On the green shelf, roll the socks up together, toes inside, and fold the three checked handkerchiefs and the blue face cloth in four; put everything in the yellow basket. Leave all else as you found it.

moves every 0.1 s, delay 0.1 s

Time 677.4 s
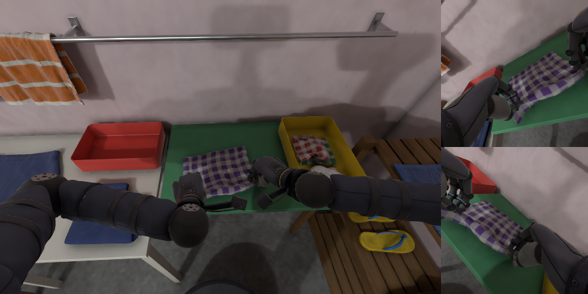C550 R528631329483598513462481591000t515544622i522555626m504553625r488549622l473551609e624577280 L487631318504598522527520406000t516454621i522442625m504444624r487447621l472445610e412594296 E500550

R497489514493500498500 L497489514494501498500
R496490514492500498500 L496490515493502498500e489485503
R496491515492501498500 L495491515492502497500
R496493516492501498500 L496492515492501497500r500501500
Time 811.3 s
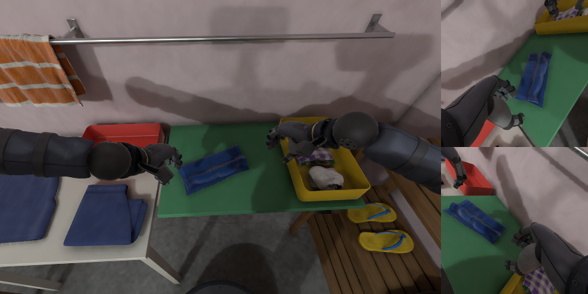C550 R544612341487599505449489585040t515520624i521574625m504575625r488575621l472577609e629575273 L467621328506600502464504407042t515482624i521424625m504425625r487424621l473422610e383542287 E500550

hold
hold
R495503502r500499500l500499500 L502501502500497499500t500499500i500501500m500501500r500501500l500501500
R489507505499499500500i500499500r500498500l500498500 L504504504500493499500t501494500i500504500m500502500r500502500l500502500
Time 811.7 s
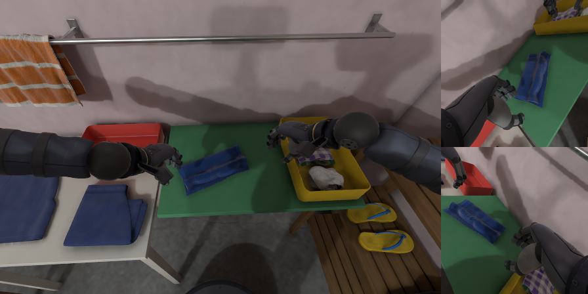C550 R544612341487599505449489585040t515520624i521574625m504575625r488575621l472577609e629575273 L467621329506600502464504407042t515482624i521424625m504425625r487424621l473422610e382542286 E500550

R484511508t500505499i500497499m500499500 L507507506500489499500t500498500i500502500m500501500
R480514510499498501500t500502500i500498500m500497500r500498500l500498500 L509508508501487498500t501492499i500505499m500503499r500502500l500503500
R478515510498498501500t500505500i500497500m500499500 L510509509501486497500t500499500i500502500m500501500
R477515510t500500501i500499500m500498500r500498500l500498500 L510508508501485498500i500501500m500502500r500502500
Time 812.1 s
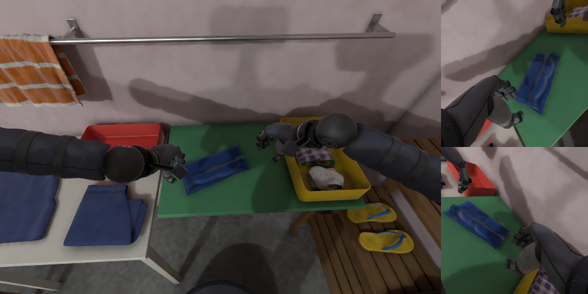C550 R536617345486599502447491584035t515522624i521572625m504573625r488573621l472575609e624580278 L470624331509600503481505402033t516476624i521429625m504427625r487426621l473424610e386546291 E500550

R477514510499499501500t500505500i500498500 L510508508501486498500t500499500i500501500l500501500
R478515510499498501500t499500500m500497500r500498500l500498500 L510509508501486498500t499500500i500501500m500502500r500502500l500502500e518511516
R478515510499498501500t500504499i500498500m500499500 L510509508500485498500t500497500i500502500m500501500e519510516
R478515511499498501500t500499500i500499500m500498500r500498500l500498500 L510509508500486498500t500499500m500503500r500502500e521510515
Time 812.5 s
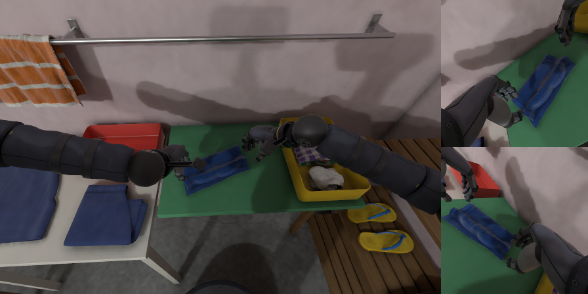C550 R526624349485599500445492583030t515525624i521570625m504571625r488571621l472573609e615586285 L475628336511599507504506400032t515476624i521430625m504429625r487428621l473426610e394552299 E500550

R479515510499499501500 L510509508501486498500t500496500i500502500m500501500r500502500l500502500
R480514509499499501500m500501500l500498500 L509508507501486498500t500500501i500501500m500502500r500502500
R482514507499499501500t500504499i500498500m500499500 L508509506501488498500t500497500i500502500
R486512506t499500500i500501500m500501500 L506509505501490498500t500501500i500500501
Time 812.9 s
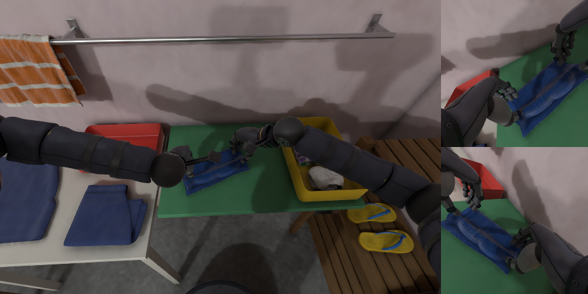C550 R516631353484599497443493582030t515525624i521569625m504570625r488569621l472571609e607590291 L479632339512599510525507403027t515474624i521432625m504431625r487431621l473428610e403557305 E500550

R492512504500499500500t500504499i500499500m500499500 L504510503t500501500i500499500
R496511502t500498500i500501500m500499500 L502509501i500499500
R498511500501500501500 L501510500501500500500
R499511500t500498501 L500510500
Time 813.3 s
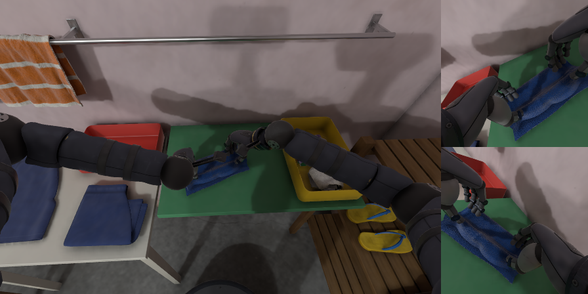C550 R513636355483599497442493581027t515527624i521569625m504569625r488569621l472571609e602593292 L481636340513598512532507405028t515474624i521431625m504431625r487431621l473428610e407562306 E500550

R500510500e501502499 L500510500e504504502
R500509500i500499500 L500510500
R501507500 L500508500501500501500
R500505500 L500506499
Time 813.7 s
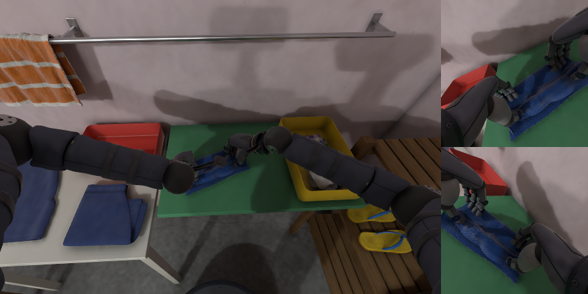C550 R513640355483598497442492581028t515525625i521569625m504569625r488569621l472571609e602594291 L481640341513598512532508405028t515474624i521431625m504431625r487431621l473428610e408563307 E500550

R500503500
hold
hold
R500500499
R500500499501501501500 L500500500
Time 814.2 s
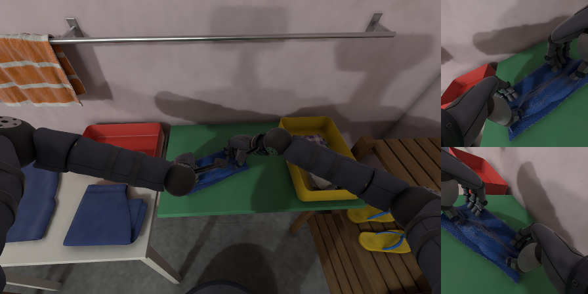C550 R513641355483598497442492581028t515525625i521568625m504569625r488569621l472571609e602595291 L481641340512598513532509406028t515474624i521431625m504431625r487431621l473428610e408565307 E500550

R500501499
hold
L500501500
R500501500
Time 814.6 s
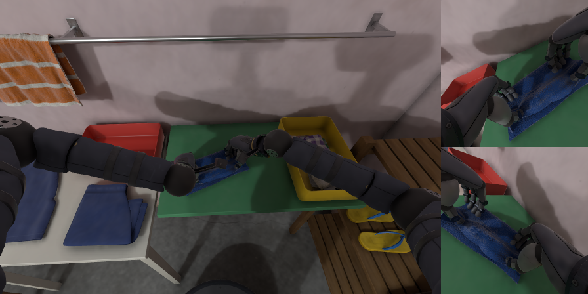C550 R513641355482598498443491582028t515526625i521568625m504569625r488569621l472571609e602595291 L481641341512598513532509406028t515474624i521431625m504431625r487431621l473428610e408565307 E500550

L500500500500500499500
R500501500
Lt500501500
R499501500
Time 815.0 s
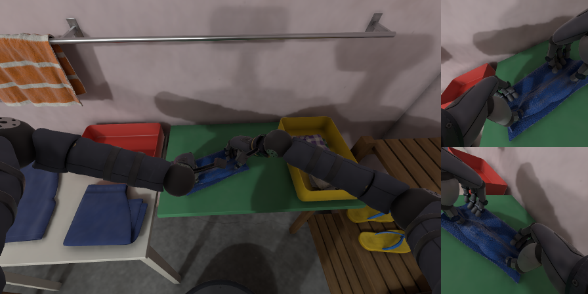C550 R513642355482598498443491582028t515526625i521568625m504569625r488569621l472571609e602595291 L481641341513598513532508406028t515474624i521431625m504431625r487431621l473428610e408565307 E500550

hold
Rt500499499
hold
Rt500497499i500502500m500501500r500502500l500502500 L501501500t500502500i500498500m500498500r500498500l500499500
R500501500499500499500t500497500 L501502499498500500500
R500502500498499498500t500495500i500504500m500503500r500503500l500503500 L501502499497500500500t500505500i500497500m500497500r500497500l500497500
R499502501498499499500t501495501 L501501500497500500500
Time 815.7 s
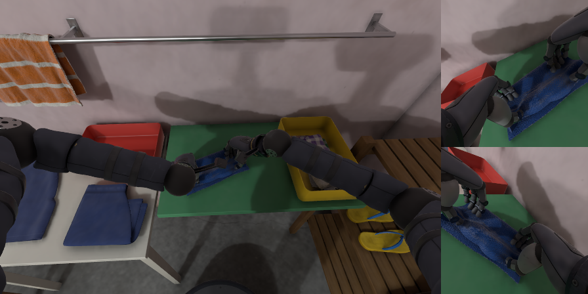C550 R513642355483599497443492582030t515524623i521570625m504569625r488571621l472572609e602595291 L481642340513599511532507405031t515476624i521430625m504430625r487429621l473428610e408565307 E500550

R499501500498500499500t500494501i500503500m500504500r500503500l500503500 L501501499t500506500i500497500m500497500r500497500l499496500
Rt500494501m500504501 L501501499499501500500t500506500m500497500
R500501500t500493501i500503500m500505501r500504500l500503500 Lt500506500i500497500m500495501r500496500l500497500
Rt500493501i500502500m500505501 Lt500506500m500495501
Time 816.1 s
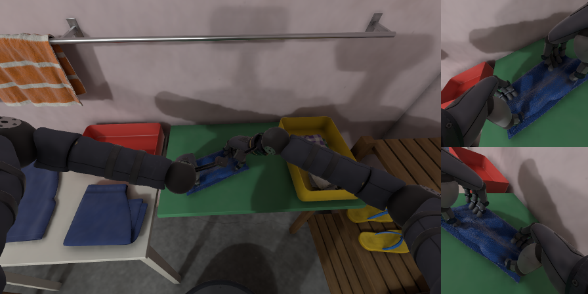C550 R513642355485599495443495582037t515521624i521573625m504573625r488573621l473576609e601595292 L481642340513599509531504405039t515481624i521427625m504427625r487426621l472424610e409565307 E500550

R499501501t500492500i500503500m500506500r500505501l500503500 Lt500507500i500496500m500494501r500496500l500497500
Rt500493500 L501501500m500495500
R500501500499500500500t500492500i500503500m500505500l500503500 Lt500506500i500496500m500494500r500497500l500496500
Rr500501500 L501501500499500499500m500495500
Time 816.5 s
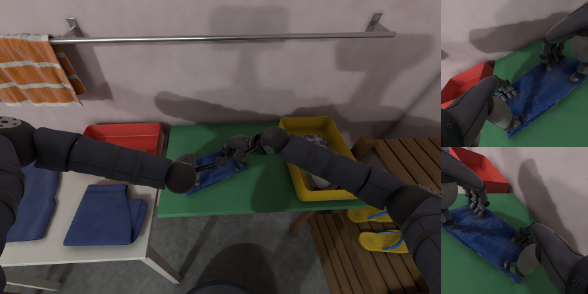C550 R512642355484599495443495582046t515516624i521576625m504578625r488578622l473579609e600595292 L482642340513599509531504405048t515486624i521423625m504422625r487422621l472421610e409565307 E500550

Rt501493500i500503500m500505501r500502499l500503500 Lt500506500i500497500m500494500r500496500l500497500
R500501500r500503499
Rt500493500i500503500m500505500r500504500l500503500 L501502500t500506500i500496500m499494500r500495501l500497500
Rt500495500m500504500 Li500497500r500495501
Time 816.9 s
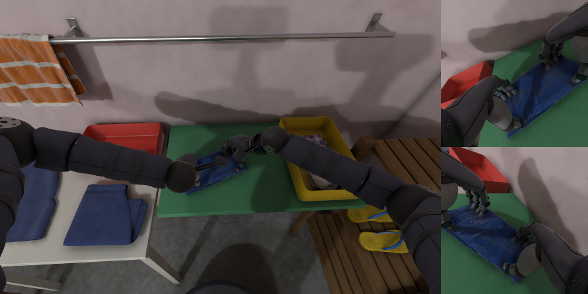C550 R512642355484599494443496582054t515511624i521579625m504581625r488580621l473582610e600595293 L482642340514599508531503405056t515490624i521420625m504417625r487419621l473417610e408565307 E500550

R500501501r500501500
Rt500499500i500499500r500497500l500498500 Lt500502500r500497500
Rt500507500i500497500m500498500r500495500l500495500 Lt500499500i500501500m500498500r500501500l500502500
R500501500t500512500i500495500m500497500r500495500 Lt500491500i500503500m501501500r500505500l500505500
Rt500516499i500493500m500496500 Lt501484500i500507500m501504500
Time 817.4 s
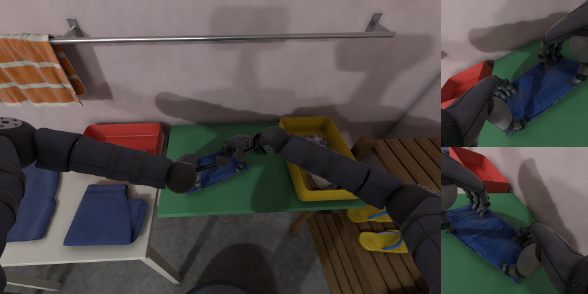C550 R512642355484599494443496582056t515510624i521579625m504583625r488579621l473581609e600595293 L482642340514599508531503405063t515494624i521418625m503414625r487416622l473415610e409565307 E500550

Rt500511499m500496500r500497500l500497500 Lt501481499i500509499m500505500r500505500
Rt500505499i500496499m500495499r500495500l500495500 Lt501488499m500506500r500505500l500503500
Ri500497500m500495500r500494500l500494500 Lt500495499i500505499m500506500r500507500l500505500
Rt500499500r500495500l500495500 Lt499500500i500503500m500506500r500508500l500507500
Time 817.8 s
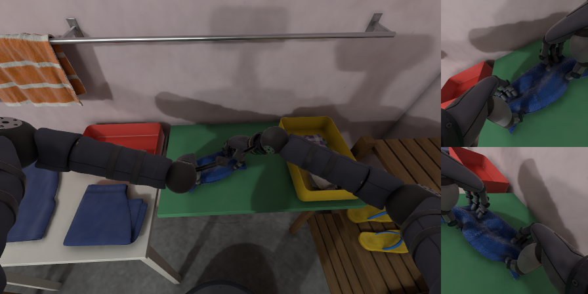C550 R512642355484599494443496582037t516524623i521572625m504579625r488575621l473576609e600595293 L482642340514599508531504405039t516476624i521426625m504418625r488421622l473420610e409565307 E500550

Rt499498500i500500501 Lt499502500
Rt499498501m500498500r500497500l500498500 Lr500505500l500504500
Ri500499500l500498500 Lt500502500m500502500
Ri500499500 Lt500502501r500503500
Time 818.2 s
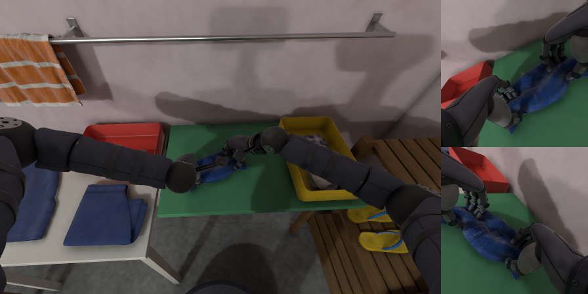C550 R512642355484599494443496582035t515523624i521571626m504575625r488569622l473571609e600595293 L482642340514599508531504405036t515477623i521429625m504424625r488429622l473428610e409565307 E500550

Rm500498500r500498500l500498500 Lt500502501
R500500500t500499500m500499500r500499500l500499500 L500500499t500502501i500499501m500500501r500501500
R501498501t500496500i500504500m500502500r500505500l500505500 L499498499t500505501i500495501m500497501r500495500l499495500
R502495501t500494500i500506500m500503500r500509500l500509500 L498495499t500506500i500493500r500492500l500491500
R503492501t500494500i500507500m500504500r500510500l500510500 L497492499t500506500i500493500m500497500r500491500l500491500
R504490502500499499500t500498500i500503500m500501500r500504500l500505500 L496490499t500502500i500498500m500500499r500496499l500496499
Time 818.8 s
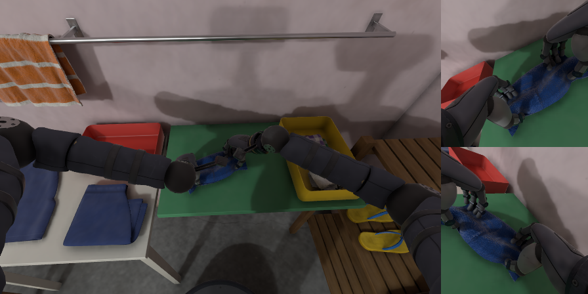C550 R513641355485599494443496582040t515520624i521574626m504576625r488573622l473574610e601594293 L482641339514599508531503405044t515482625i521425626m504423626r488426622l472424610e408564307 E500550

R504489502 L496489498m500501500
R504487502i500499500m500499500l500499500 L495488497500501501500t500498500i500502500m500502500r500501500l500502500
R506485503502499499500m500499500 L494486496501503502500r500501500l500501500
R507484504503498499500i500499500m500499500r500499500 L493484496501505503500t500496500i500502500r500502500l500502500e492486497
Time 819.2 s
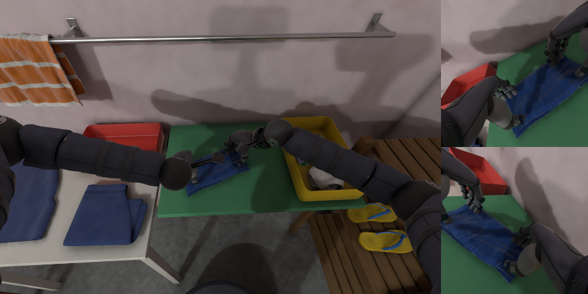C550 R514636356485599494442496581044t515517624i521577626m504577625r488577622l473579610e602592293 L480636339513599508530503405047t515484625i521422626m504423625r488422621l472420609e405562306 E500550

R508483503503498499500 L492483496501505503500t500492499i500504500m500501500l500501500e492483497
R507484503502499499500 L493485496501505503500t500497500i500502500l500501500
R506488503502499499500 L494488497501504502500t500501500
R504493502 L496493498500502501500i500499500
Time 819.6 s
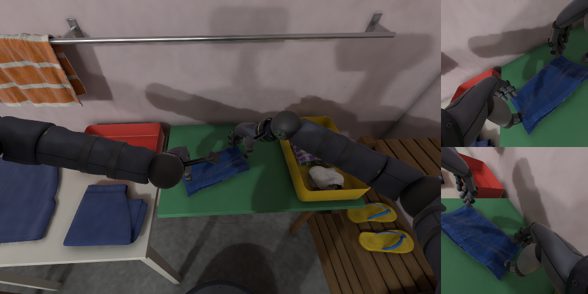C550 R518629358487599498440494580043t515518624i521576626m504576625r488576622l473579610e605588294 L476630337509599509523506403038t515478624i521426625m504424625r488424621l473422609e402556304 E500550

L499497499
hold
hold
hold
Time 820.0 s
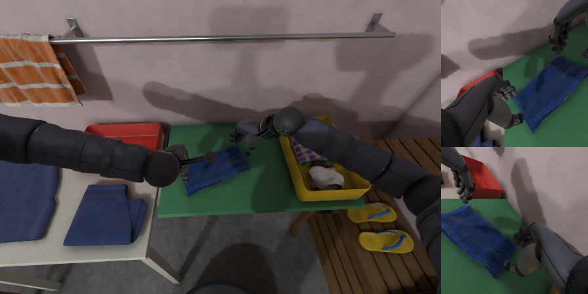C550 R519627358488599499439493579043t515518624i521576626m504576625r488576622l473579610e605587294 L475628336509599509521507402042t515481625i521425626m504424625r488424621l473422609e400554303 E500550

R502498497t500503500i500498500l500499500 L500501500500503500500
R505497495500501500500t500507499i500496499m500498500 L500501501500507501500
R509495493501502500500t500501500i500499500m500499500 L501501501500511501500
R512494491501502500500m500501500r500499500 L502501500500514501500
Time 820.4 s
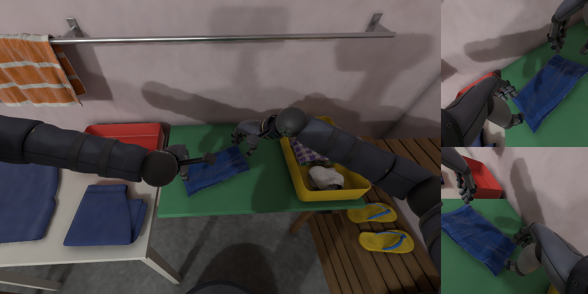C550 R520627357488599499440493580037t515522624i521573625m504575625r488576622l473578610e607587293 L476628337508599508514507401042t515481625i521425626m504424625r488424621l473422609e399554303 E500550

R512493489501503500500m500500501 L501502500500515501500
R512493489501503500500m500499500l500499500 L501502501501515501500e491493494
R512493490500502500500 L501502501501516501500
R512493491500502500500 L501502501500516501500
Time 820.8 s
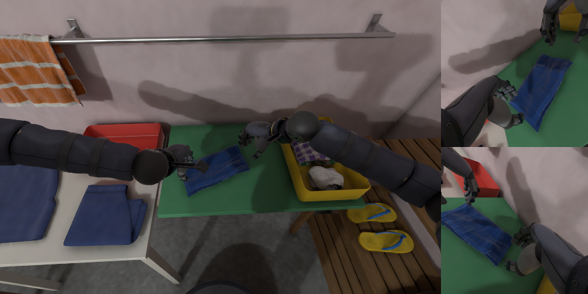C550 R526624353488599502443492582040t515519624i521574626m504575625r488575622l473577610e612586289 L476629337508599507490507401042t515481625i521425626m504424625r488424621l473422609e396552300 E500550

R512494490501503500500 L501502501500515501500
R512494490i500499500r500499500 L501501501500515502500
R512493490500502501500 L501501501500515502500
R512493490500503501500 L502502501500515501500e497489498
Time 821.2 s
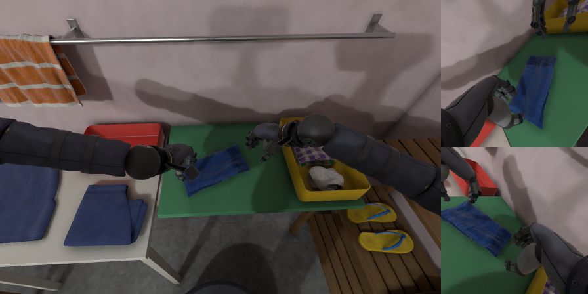C550 R531621348487599503446491584040t515519624i521574626m504574625r488575622l473577610e618584284 L477630337507600505467507406042t515481625i521425626m504424625r488424621l473422609e393550298 E500550

R512493490501503500500 L502502501500515501500
R512493490501502500500i500499500l499499500 L501502501500515501500
R512493490501502500500t500505500i500497500m500499500 L501502500500515501500
R512494489500502500500t500499500i500499500m500501500 L501501500500515501500
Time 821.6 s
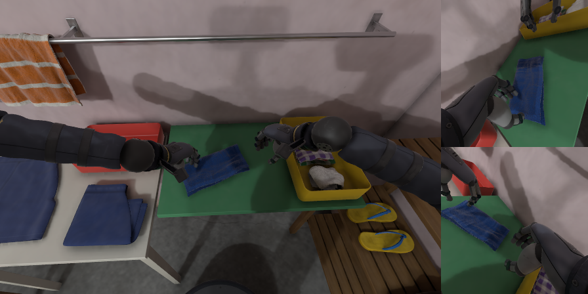C550 R537617344487599505450489586039t515519624i521573626m504574625r488574622l473577610e623581279 L477630338506600503446506416042t515481625i521425626m504424625r488424621l473422609e392545297 E500550

R512494489500503500500t499500500i500501500m500499500 L501502501500515502500e502494501
R512493490501503500500t500499500i500501500r500499500l500499500 L502502501500516502500e501495501
R512493491501502501500 L502502500499516501500e505492503
R512493490501502501500i500499500m500501500 L501502501500515501500
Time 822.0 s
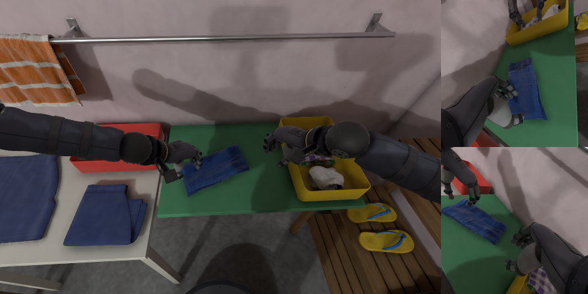C550 R542614340487599507454488588038t515520624i521573626m504573625r488574622l472576610e628578273 L478632338504600502427504432042t515481625i521425626m504424625r488424621l473422609e393542298 E500550

R512494489500503500500t500505500i500497500m500499500 L501502501500515501500e513483507
R511494491500503500500t500499500i500499500m500501500 L502502500500515501500e518479509
R509495493t500500501i500501500m500499500 L501502500500512501500e521479510
R507496494501501500500t500499500 L500502500500509501500e519482508
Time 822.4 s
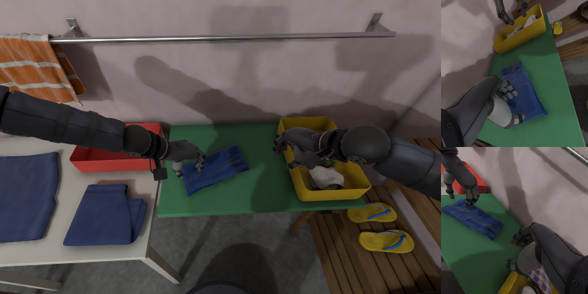C550 R547611336486599508457487589035t515522624i521571626m504574625r488573622l472575610e632574267 L478632338503600501413503450042t515481625i521425626m504424625r488424621l473422609e399535301 E500550

R506498494 L500503500500507501500e518486507
R505498494500501500500m500499500r500499500l500499500 L500505501500505501500
R507497493i500499500 L500506501
R507497492500501500500 L500509499
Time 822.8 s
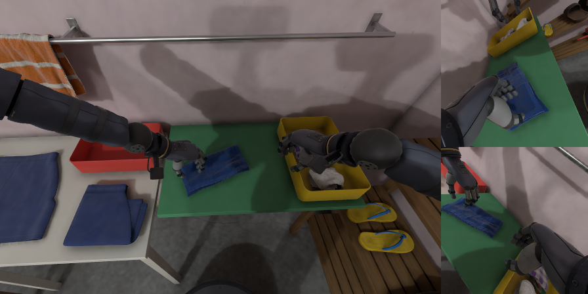C550 R550610333486599509458486590036t515522624i521573626m504572625r488573622l472575610e634571264 L478634339502600501409502458042t515481625i521425626m504424625r488424621l473422609e406529304 E500550

R506497492500502500500 L500510500
R506498493 L500511500e495514501
R507499493500501500500 L500511500
R505499493500501500500t500502500i500498500l500499500 L499510501
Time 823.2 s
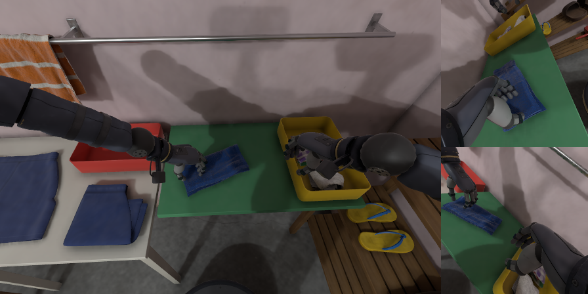C550 R553610330487599509460486591035t515522624i521572626m504572625r488572622l472575610e637568259 L478639338502600500409502458042t515481625i521425626m504424625r488424621l473422609e406533305 E500550

R504499495t500507499i500496499m500499500 L499507500
R503499497t500502500i500499500 L500504500e491513497
Rt500499500i500501500 Le492510497
R500500500 Le498502499
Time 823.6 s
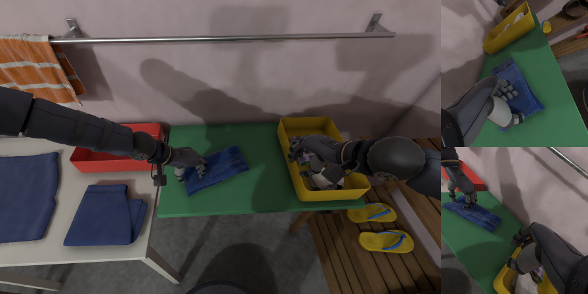C550 R555609328487599509461486591030t515525624i521569625m504571625r488572622l472574610e638565256 L478642338502600500409502458042t515481625i521425625m504424625r488424621l473422609e404539305 E500550

hold
Ri500501500
L500500499
L500502499501500500500
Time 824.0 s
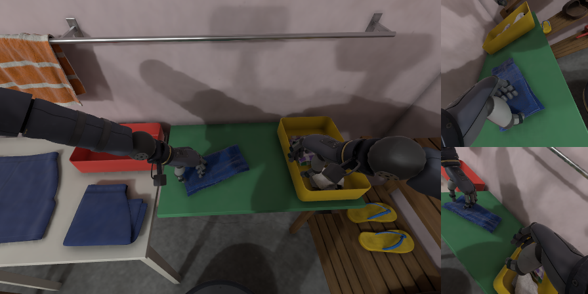C550 R555609328487599509461486591033t515523624i521571625m504571625r488572622l472574610e638565256 L478641338502600500409502458042t515481625i521425625m504424625r488424621l473422609e403539305 E500550

hold
L500502499
hold
L501502500t500501500
